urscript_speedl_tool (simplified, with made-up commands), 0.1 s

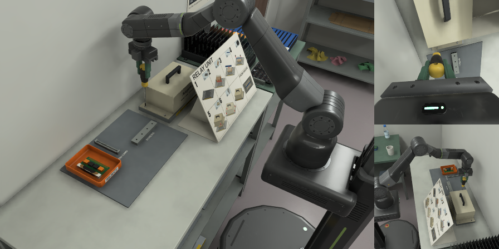R -132 735 1092, 0 100 0, 78 0 -63, 31. Base. Camera 934, 4 68 74, 100 -5 0

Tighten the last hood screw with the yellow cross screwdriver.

speedl(in_tool([-0.001, 0.005, -0.001, -0.02, 0.02, -1.95]), a=5)
rq_move(205)
set_base([0.000, 0.000, 0.00])
